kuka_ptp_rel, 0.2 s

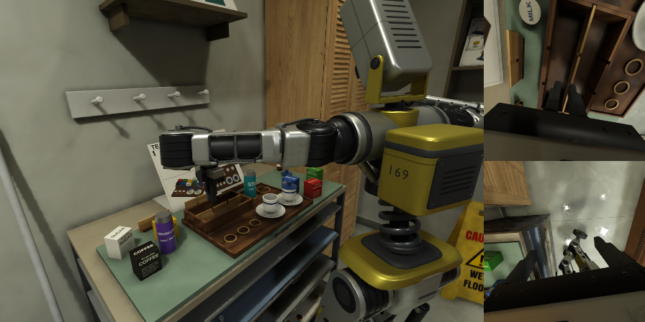R joints 120 95 -109 130 -84 101 -89, 289 -370 197, 0 0 -100, -81 -58 0, 110. L joints 98 79 -109 106 89 -79 -38, 386 405 101, 0 0 -100, -90 -44 0, 16. Torso joints 455. Base. Camera -416 545 501, 90 -30 -31, -32 -95 -4

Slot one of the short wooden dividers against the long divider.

R: PTP_REL {A1 -0.02, A2 0.08, A3 -0.02, A4 -0.08, A5 -0.04, A6 -0.02, A7 -0.15}
L: PTP_REL {A1 -0.43, A2 2.03, A3 1.95, A4 -9.03, A5 1.29, A6 -1.64, A7 -11.08}
